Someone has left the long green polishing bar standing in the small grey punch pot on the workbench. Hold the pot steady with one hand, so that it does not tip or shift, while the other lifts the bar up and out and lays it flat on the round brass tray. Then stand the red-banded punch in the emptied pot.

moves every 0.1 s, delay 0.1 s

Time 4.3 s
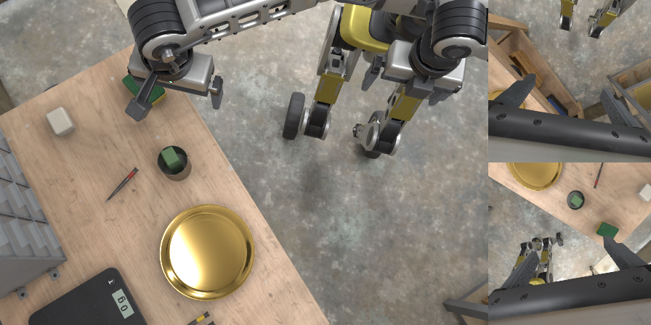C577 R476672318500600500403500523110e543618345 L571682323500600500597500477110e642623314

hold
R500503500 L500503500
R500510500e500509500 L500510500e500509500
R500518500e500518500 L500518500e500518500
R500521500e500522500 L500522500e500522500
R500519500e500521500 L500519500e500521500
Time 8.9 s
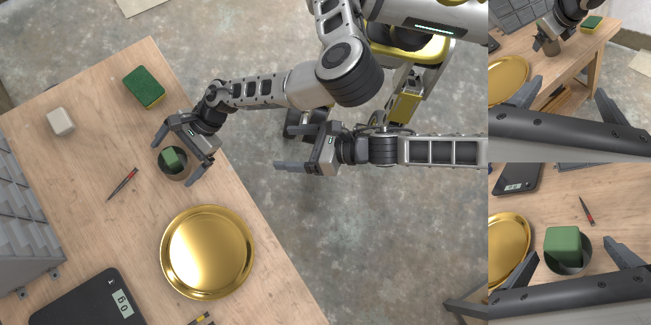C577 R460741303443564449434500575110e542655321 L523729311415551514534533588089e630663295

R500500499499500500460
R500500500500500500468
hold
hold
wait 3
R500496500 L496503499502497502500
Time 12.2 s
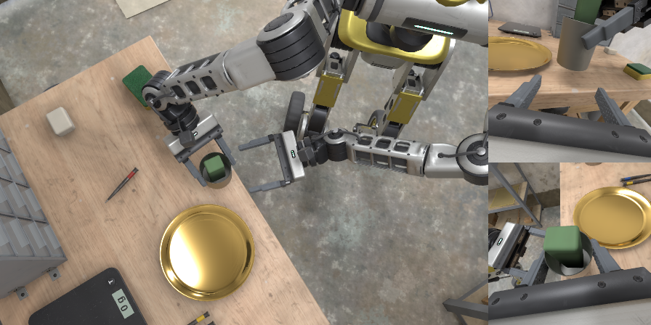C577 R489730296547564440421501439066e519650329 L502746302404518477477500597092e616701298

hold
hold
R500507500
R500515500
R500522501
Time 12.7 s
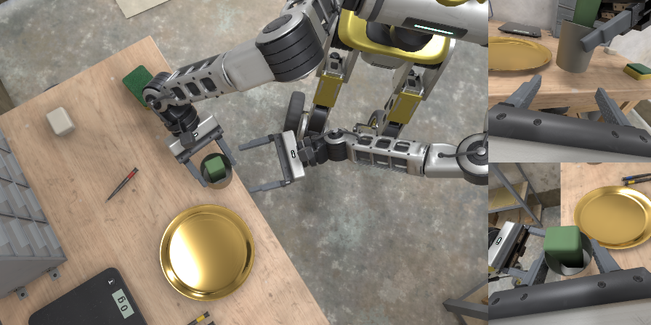C577 R489733296547564440421501439066e518652328 L502746302404518477477500597092e616701298

R499522500
R500517500
R500510500
R500504501
R500501501
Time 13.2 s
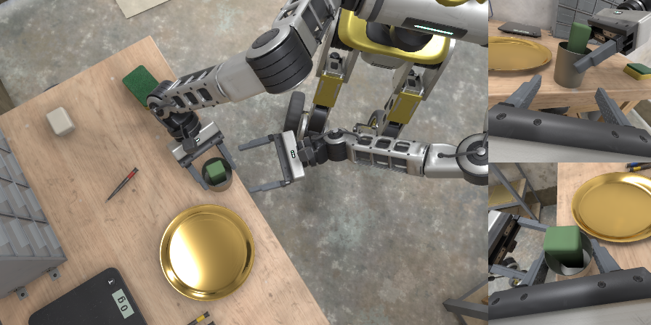C577 R489741296547564439421500439066e515657327 L502746302404518477477500597092e616701298

hold
hold
L492501498e498509503
L483503496e493517508
L473505494
L468506492e477520520
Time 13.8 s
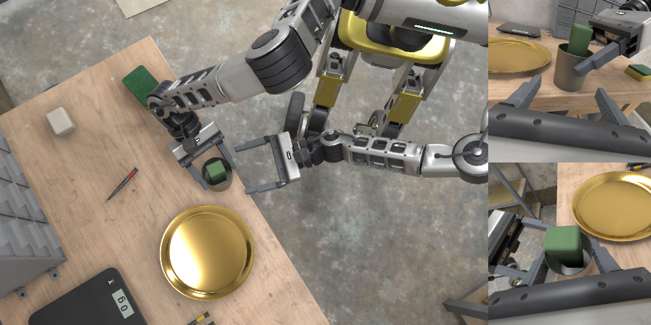C577 R489741296547564440421501439066e515656327 L497747301404518477477500597092e612706301

L471506493e481521520
L478505494
L486502496
R500499500 L491501498
L496501499
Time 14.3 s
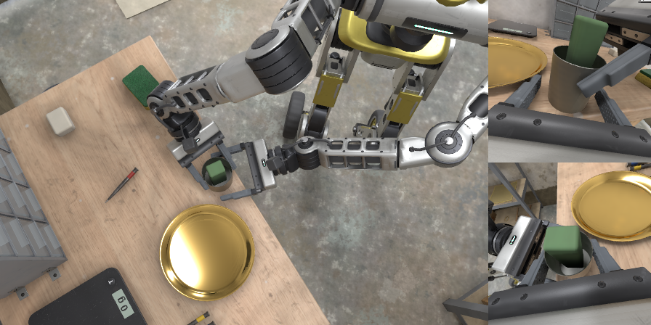C577 R489741296547564440421501439066e515657327 L485749297404518477477500597092e605713309

L499501500
hold
L500499501500499500469
hold
L500500500500500500500
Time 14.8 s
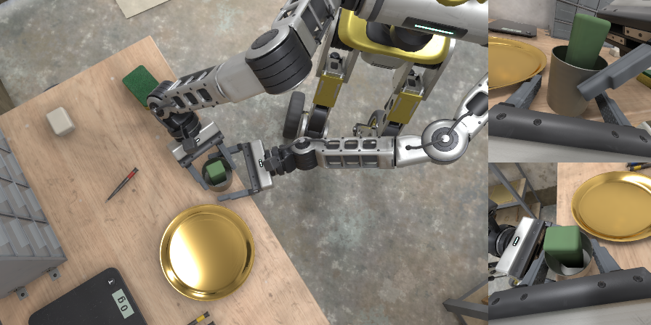C577 R489741296547564440421501439066e515657327 L484750297404518476476500597067e604713309

hold
hold
hold
R500500500500499500522
hold
hold
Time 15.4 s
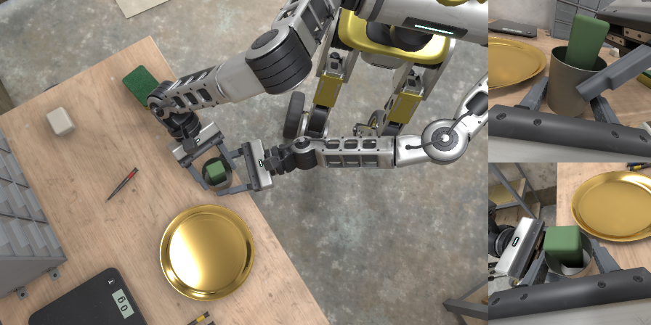C577 R489741296547564440421500439086e515657327 L485750297404518476476500597067e604713310

R500500501
hold
R500499500500501500500
R500496500499503500500
R499490500499507500500
R498484501499510500500
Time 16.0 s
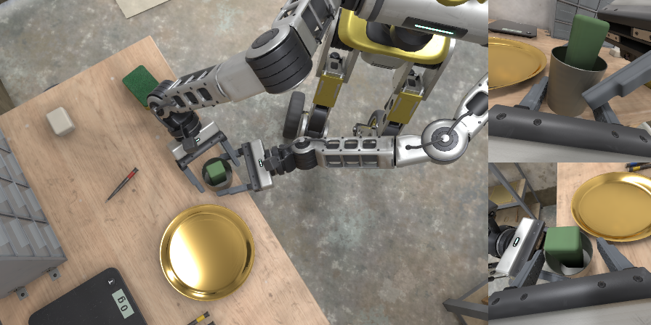C577 R489740296546564438419500441088e516655327 L485750297404518477476500597067e604713309

R497480501500513500500
R497481501500513500500
R498485501499510499500
R498491500499506499500
hold
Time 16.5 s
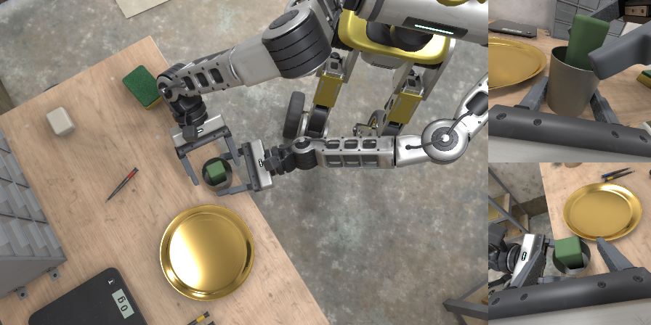C577 R488731297532563429409500459088e522647330 L485750297404518477476500597067e604713310

hold
hold
R500500501500500500460
R500500501500500500460
R500500500500500500460
R500500500500500500476
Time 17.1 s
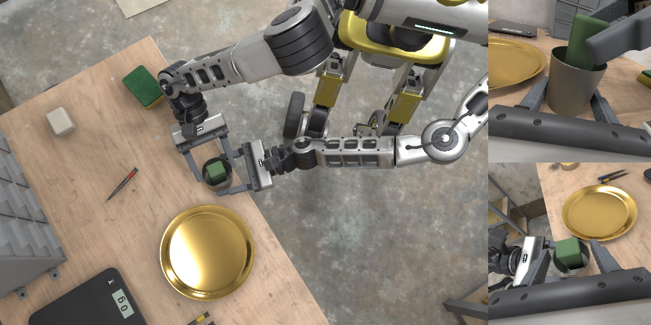C577 R487731297532563429409500460043e522647330 L485750297404518477476500597067e604713309

hold
R500500500
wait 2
R500495500500500500504
R500488500
R500478500
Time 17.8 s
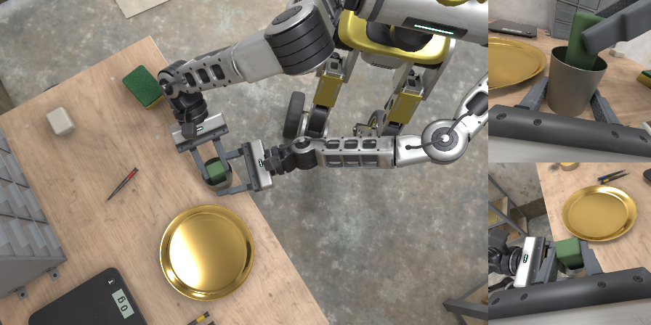C577 R487729297531563429408500460036e523646331 L484750297404518477476500597067e604713309

R501471500
R500466500
R500466500
R500468498499497503500
R500474496499493506500
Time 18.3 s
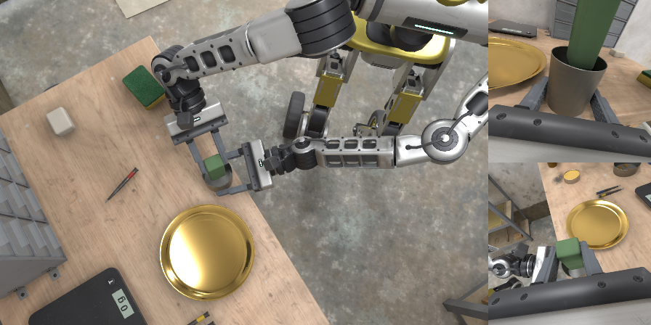C577 R487712297532563429409498458036e530638335 L484750297404518477476500597067e604713309

R499484493498488512500e506495504
R499493490496483517500
R499499488495479521500
R499503487495478523500
R499504487495477523500
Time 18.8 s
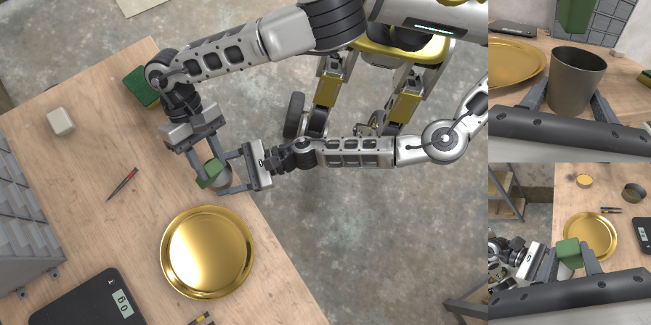C577 R487709291532569435432469433036e533638334 L485750297404518477476500597067e604713309

R499504487495477523500
R498503487495477523500
R498503487495477524500
R498504487495477524500
R498504487495477524500
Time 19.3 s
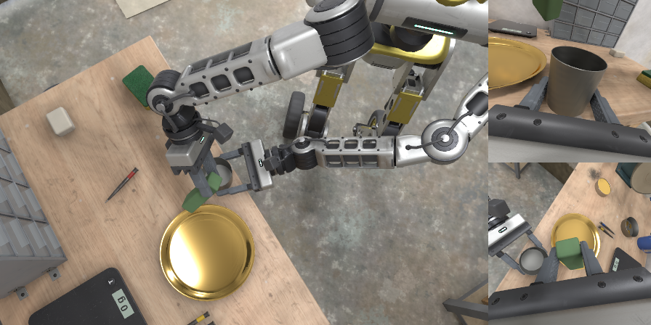C577 R486711285528576441479445419036e536641331 L485750297404518477476500597067e604713309

R497506487495477523500
R497510486495477524500
R497514486495477524500e505508494
R498517486495477524500e505509493
R497518486495477523500e505511492
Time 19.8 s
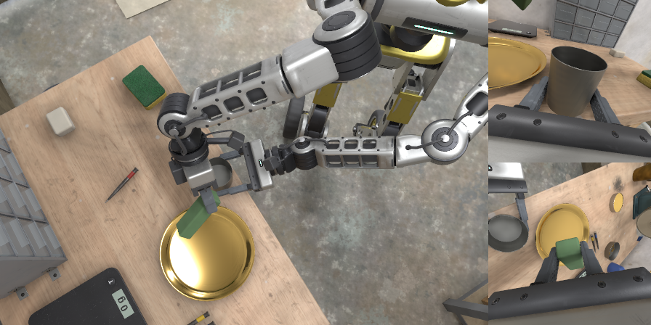C577 R484717277516581444544443430036e540646327 L485750297404518477476500597067e604713309

R497519486496477524500e505512491
R497519486495477524500
R498519486495476524500
R498519486495476524500
R497518485495477523500
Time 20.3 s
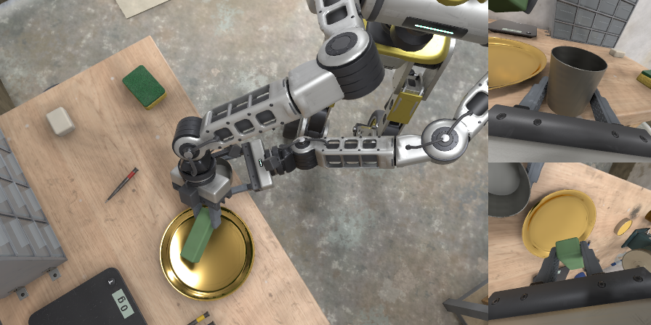C577 R483728269505581442588469464036e543654322 L485750297404518477476500597067e604713310

R497519486495478522500
R498520487496480521500
R499522491497484516500
R499523494497489511500
R499519497
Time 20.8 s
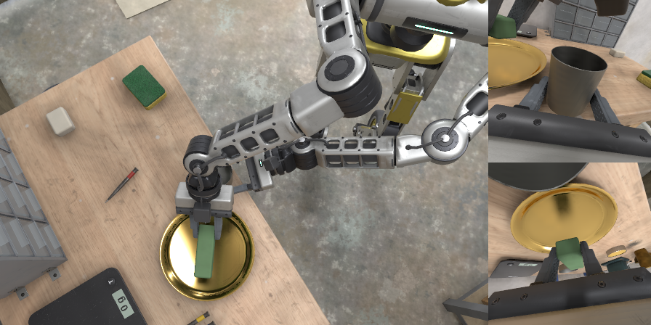C577 R482738263499579438600497494036e544661319 L485750297404518477476500597067e604713310

R500513499
R500506500500500500500
hold
hold
hold
R500502501
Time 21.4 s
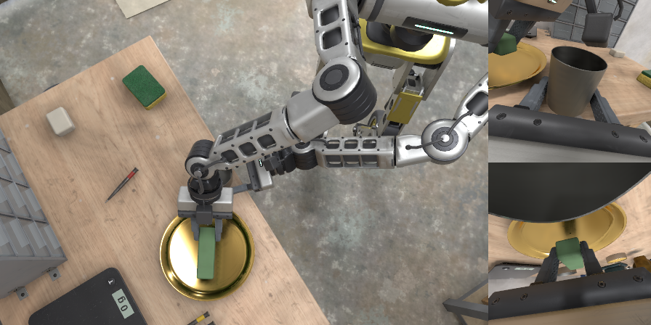C577 R482743263498578437600500497036e543665317 L485750297404518477476500597067e604713310

R500506500
R500511500e496504499
R500513500e495505499
R500512500e496506498
R500510500e498506498
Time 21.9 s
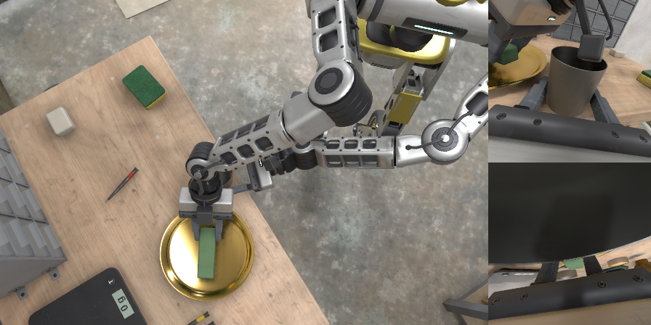C577 R482749263498578437600500497036e541667316 L485750297404518477476500597067e604713309

R500507500e498504499
R500504500
R500501500
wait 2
R500502500500500501520
hold
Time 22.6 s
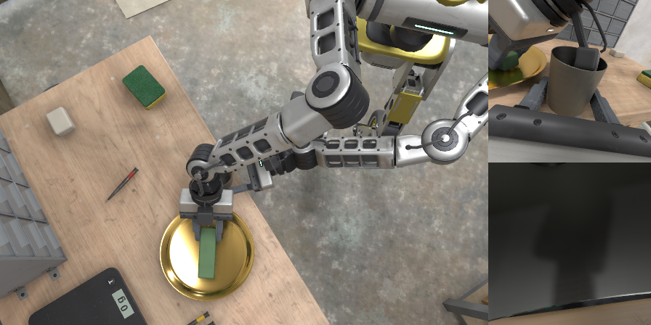C577 R482751263498578438600500497047e540669316 L485750297404518477476500597067e604713309

R500501500
hold
R500499500
R500498500
R500494501
R500488504
